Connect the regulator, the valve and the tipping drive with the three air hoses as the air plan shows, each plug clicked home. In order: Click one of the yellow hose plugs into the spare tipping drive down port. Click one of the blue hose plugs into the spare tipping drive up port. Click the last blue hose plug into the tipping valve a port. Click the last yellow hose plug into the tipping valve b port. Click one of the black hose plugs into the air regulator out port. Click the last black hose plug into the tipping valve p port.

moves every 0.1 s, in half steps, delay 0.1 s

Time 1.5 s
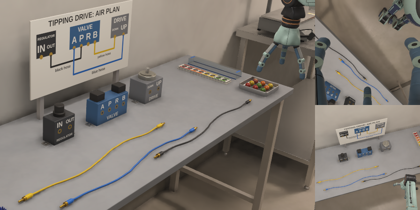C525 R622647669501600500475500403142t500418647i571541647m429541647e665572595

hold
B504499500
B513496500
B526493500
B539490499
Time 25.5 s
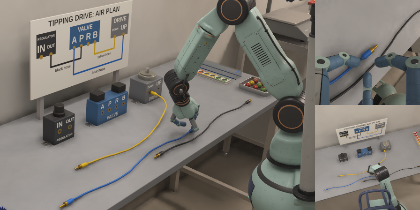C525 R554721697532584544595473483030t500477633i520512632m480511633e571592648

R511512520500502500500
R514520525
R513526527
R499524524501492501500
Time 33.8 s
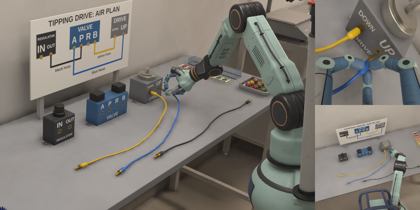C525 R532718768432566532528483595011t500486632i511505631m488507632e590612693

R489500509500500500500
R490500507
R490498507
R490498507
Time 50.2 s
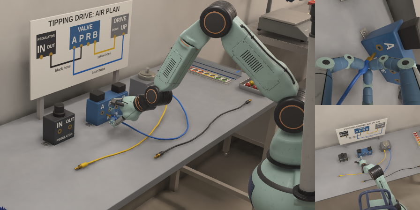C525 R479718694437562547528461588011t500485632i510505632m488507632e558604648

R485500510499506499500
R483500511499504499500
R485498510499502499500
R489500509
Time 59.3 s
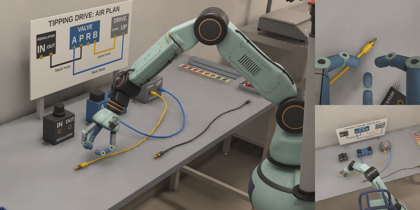C525 R465720629460583461410472533030t500477633i520512632m480512633e552608640

R498504490501494499500
hold
hold
hold
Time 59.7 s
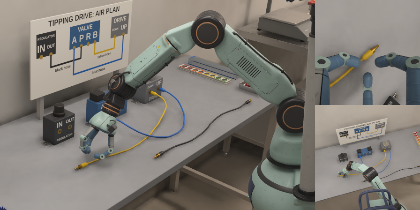C525 R465721626463584460408473527030t500477633i520512632m480512633e551610639

R496504496
R490510490
R484520482
R480524478
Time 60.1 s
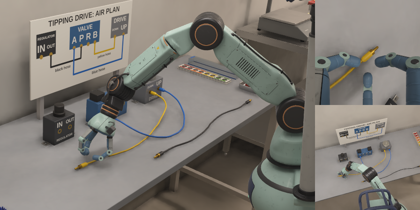C525 R463723625464584460408473527030t500477633i520512632m480512633e550611638

R483524480
R489522489
R496518496
R499514499
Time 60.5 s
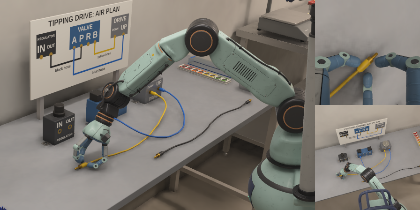C525 R460728621464584460408473527030t500477633i520512632m480512633e546616637

hold
hold
R500506500t500504500i496497500m504497500
hold
Rt500504500m504497500
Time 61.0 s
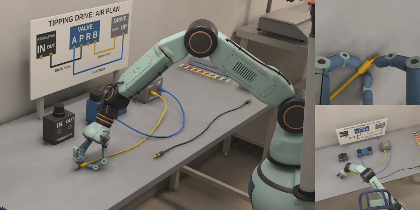C525 R460729621464584460408473527028t500478632i519511632m481512632e546617637

Rt500504500i496498500m504497500
Ri496498500m504497500
Rt500503500i496498500m504497500
Rt500504500i500500501m504497500
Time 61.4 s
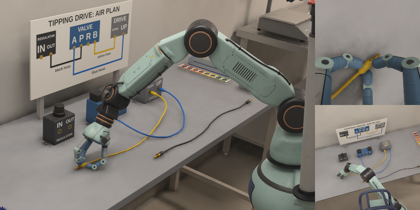C525 R460729621464584460408473527018t500483632i515509633m486509633e546617637

Rt500500499i498499499m501499499
Rt500502498i495498497m503498497
Ri494497497m504497496
Ri495498497
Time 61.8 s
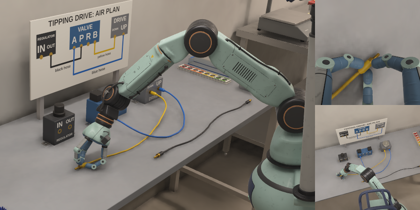C525 R460729621463584460408473527015t500484632i514508632m488508633e546617637

R500504500i497498499m503498498
Ri498499500
Rm504497497
hold
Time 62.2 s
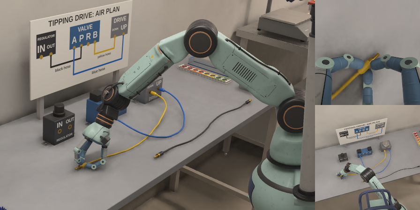C525 R460729621463584460408473527013t500484632i512507631m488507632e546617637

hold
R500502500497500503500t500504497i496497498m506495495
R500502500493500507500t500505497i495497498
R501498501485500513500i494497497m507494494
R503494503479498519500t500506497m508494494
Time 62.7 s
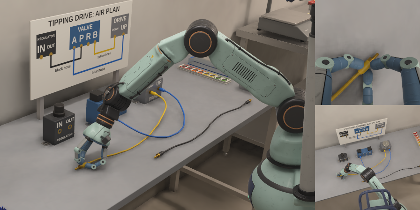C525 R460729621461582458409471528013t500484631i512506631m488507632e546617638

R501482504478500520500t500506496m509493493
R501468507478502520500i497498499m509492492
R507454518483506517500i498499500
R513446535489514511500t500507496i499499501
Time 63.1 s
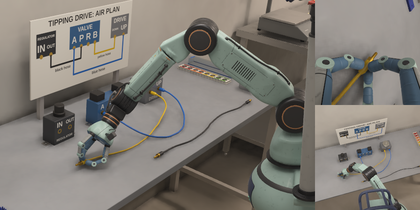C525 R460725621451568446413463533010t500485631i508505628m489508632e547617642

R523454556493524507500
R530472575497532503500t500507495
R535482585499536501500
R533484586500536500500m509490491
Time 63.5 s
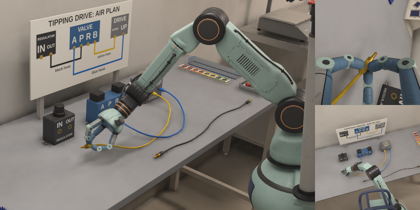C525 R465715633437562452423460550009t500485632i508505629m489508632e554608646

R533484586500536500500i500500502m508490491
R535486585500536500500t500508494i499499501m509489490
R535486585501536499500t500507495i500500502m508490491
R535488585501536499500t500508494m509489490
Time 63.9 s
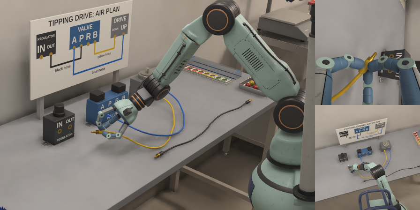C525 R472712653426561471440460569009t500485632i508505629m489507632e562601650

R535488585500538500500t500509493i499499501m510488489
R535490587500538500500t500510492i497498500m512487487
R535492585501536499500t500511492
R535494585501538499500m512487486
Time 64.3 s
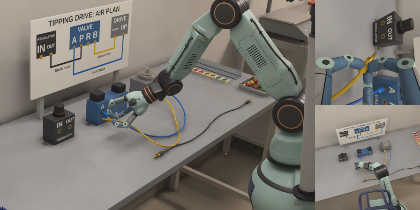C525 R480709672421561492461461583009t500485632i508504629m489507632e568597653

R536494586500538500500
R536496586500538500500
R536498586501538499500
R536502583501536499500t500511491i499499500m513486485
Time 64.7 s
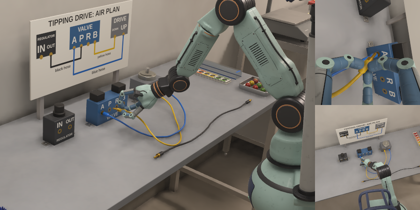C525 R488708692422561514486461591009t500485632i508504629m488507632e572595655

R533508580500536500500
R530518578500538500500
R522534566501536499500i499499502
R513544552503532500500
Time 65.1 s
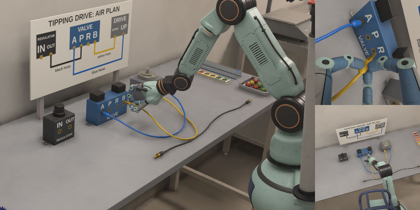C525 R496710710429562535511461592009t500485632i508504629m488507632e573596659

R507540532503524500500
R503528517501514499500i500500502
R500514506500506500500t500510492i501500502m511487487
Rt500508494i503501502m509489490
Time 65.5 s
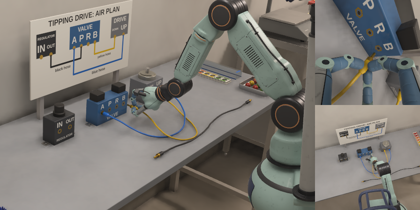C525 R499718719437562547527461588009t500485632i508504630m488507632e568602662

Rm509489489
Rt500509493
Ri500500501
R496500504
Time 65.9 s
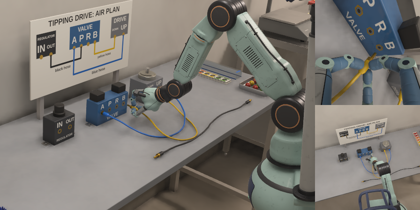C525 R499718719437561548528461588011t500485631i510505631m488507632e567602662

R487498510500502500500
R482498513499502499500
R482500513
R485500510
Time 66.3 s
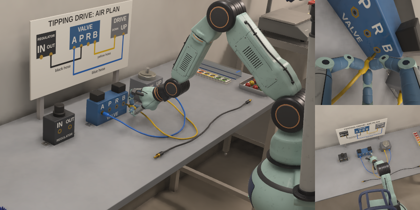C525 R497718721438562548529461587011t500485631i511506632m488507632e566603663

R487500510
R489498509
R489498509
R487498507m510489490
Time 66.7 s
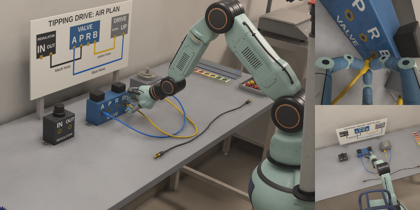C525 R493718723438562548529461588011t500485631i510506632m488507632e566604663

R487498507t500510493i498499499m512489489
R490498507t499511493i496498498m513488488
Rt499511492i495497496m513488487
R497498503i495497497m513488488
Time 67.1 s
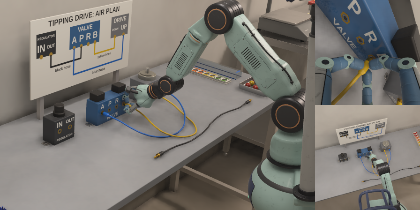C525 R492718724438562548529461588011t500485631i510506632m488506631e565605664

Rt499511493
Rt499510493i497498498m513490489
Rt500505497i498499499m506494495
R499500501t500499500i501500500m501500500
R500500500t500497500i502501500m498501500
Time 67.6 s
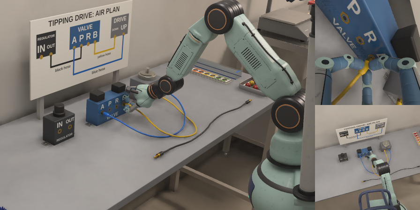C525 R492718724438562548529461588011t500484631i509505631m488506631e565605664

Rt500497500i504502500m497502500
R501500499501500501500i503502500
R503502497504500504500t500499500
R506504497509500508500t500501500i503502500
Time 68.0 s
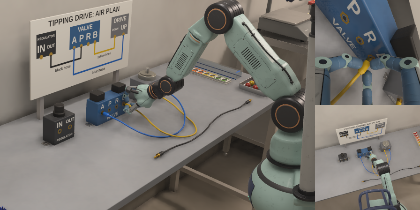C525 R492718724438562548529461587017t500481631i512506631m485508631e565605664

R506504497511498514500t500500501i503502501m499501501
R507506496516498521500i503502501
R510506496517498525500
R511506494519498524500
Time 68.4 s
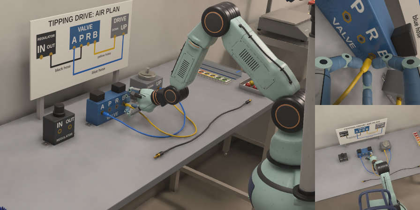C525 R493719723430548553533456584020t500481632i515508632m484509632e563608665

R508504494517498522500i501501501
R507504496513498518500
R506504497509500511500
R501502499506500506500
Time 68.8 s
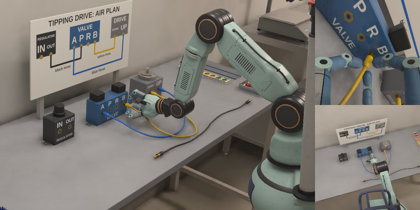C525 R495719722424531556539453579021t500481632i516509632m484509632e560615669

hold
hold
Rt500505500i496498500m504498500
R497500500
Ri496497500m504498500
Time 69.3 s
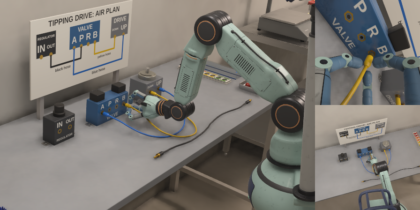C525 R495719722423529557539452578020t500482632i516509633m484509632e559617669

R499498499t500504500i496497500m504498500
R499496501t500504501i496497500m504498501
R496496504i495498500m504498500
R494496506t500499500i499500500m501500500
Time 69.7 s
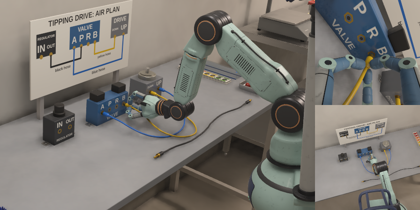C525 R494718722423529557539452578009t500487632i511506633m489506633e559616669

R493498507t500507495i491495493m510494492
R489500509t500514489i482490484m519490483
R487500510t500519484i477487476m524487475
R486500511m524487476
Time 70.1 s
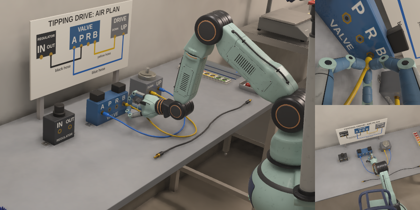C525 R494718723423529557539452578009t500487633i510506632m489506633e559616669

R482500513t500519485
R480500514i477486477
R480500514
hold
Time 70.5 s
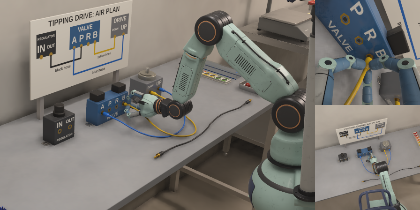C525 R492718724423529557539452578009t500487632i510506632m489506632e559617669

hold
R492498509
R496498504
R501500501
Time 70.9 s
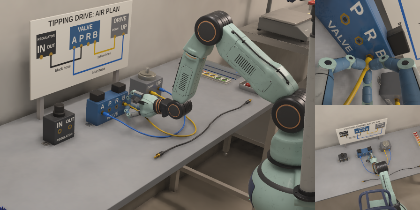C525 R492718724423530557539452578009t500487632i510506632m489506632e559617669

R504500499
R506500497
hold
Rt500520484i476486476m525486475
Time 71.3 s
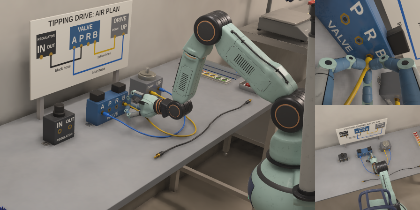C525 R492718723423529557540452578008t500487633i510506632m489506633e559617669

hold
Rt500519484
Rt500513489i483490483m518490483
R506500497t500500496i497498495m503498494
R507500496t500491500i508505499m492505499
R507498496t500489501i511506500m490506499
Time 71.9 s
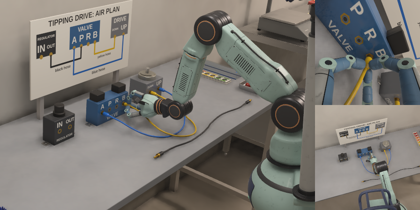C525 R493718723423529557540452578009t500487632i510505632m490506632e559617669

R507488496497500497500t500490501i512507502m489506502
R508478494494500494500t500496500i506504501m494503501
R513466487493498490500m498501500
R515458481491494489500i499500500
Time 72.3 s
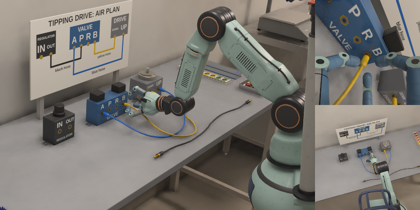C525 R495715722424533556538453580031t500477633i521512632m480512632e561613668

R522462472491486486500m501500500
R527470462490476485500
R526480456491470486500
R525488452493468487500
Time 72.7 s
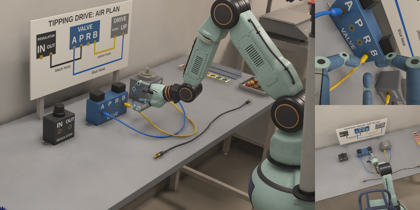C525 R500707714421544543522455586030t500477633i520512632m480512632e570600663

R522492452494466486500
R522492452496466487500
R524494453496466487500
R522498452496464487500
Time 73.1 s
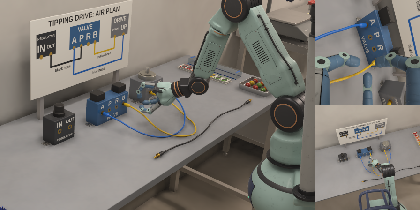C525 R505706703418553522496457590030t500477633i520512632m481512632e577593661

R522500452497464489500
R522502452498464487500
R524506453498466487500
R522508452498466487500
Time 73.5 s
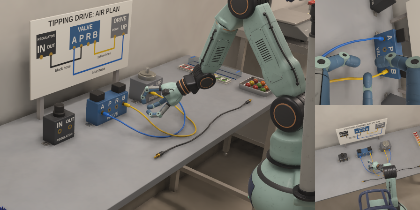C525 R510706693420560503473459587030t500477633i520512632m481512632e582590660

R521510453501464487500
R521512453501464487500
R521516453501466487500
R522518455501466487500
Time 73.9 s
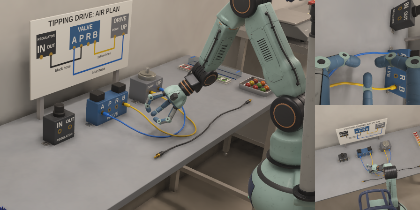C525 R515708681429568482445463575030t500477633i520512632m481512632e583589659

R522520455504466487500
R521520453506466489500
R521522453506466489500
R522524455506466489500
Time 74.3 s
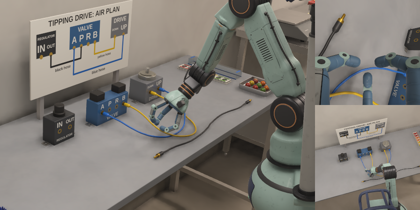C525 R521713670442575468425466557030t500477633i520512632m481512632e582589658

R522524455506466489500
R522524455508466489500
R519522457508468491500
R518518462507474493500
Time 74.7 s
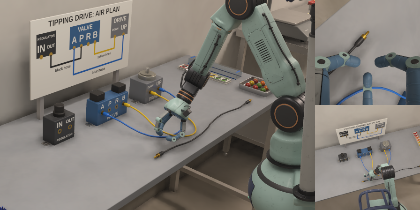C525 R526718660458581460411470534030t500477633i520512632m481512632e580590657

R514514472504482493500
R508508483501488496500
R503504494501494499500
hold
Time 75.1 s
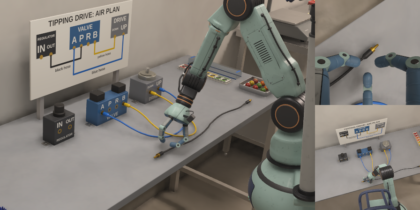C525 R529721655466584457406473521030t500477633i520512632m481512632e578590655

hold
R497504494
R491510489
R484518479500498500500
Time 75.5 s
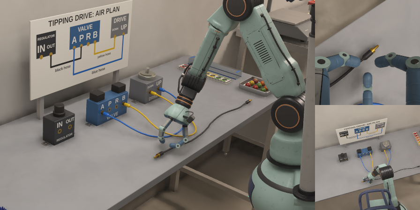C525 R528722654466584457406473521030t500477633i520512632m481512632e577591655

R481524473
R486524480500498500500
R491522489
R496518496
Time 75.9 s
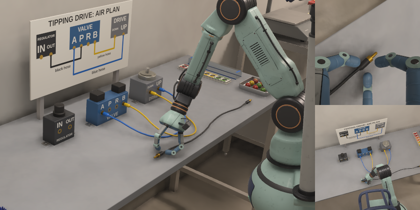C525 R525727650467584457406473519030t500477633i520512632m481512632e572594655

R499514499
R500508500
hold
hold
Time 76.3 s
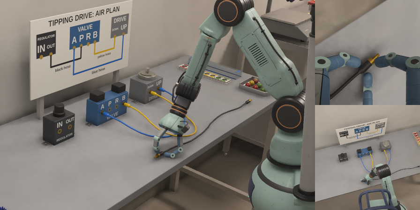C525 R525729649467584457406473520029t500478632i520512632m481512632e570596655

Rt500504500i496497500m503497500
hold
Rm503497500
Rt500503501i496498500m504497500
Rt500503501i496498500
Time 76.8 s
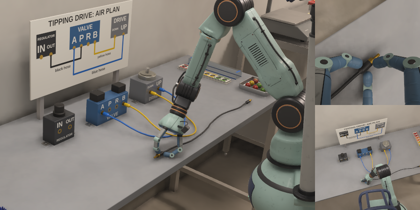C525 R525729649467584457406473520021t500482632i516509632m484510632e570596655

Rt500503501i496498500m504497500
Rt500504500i501500500m504497500
R500502500t500499500i500499500m499500500
Rt500501498i497498498m502499498
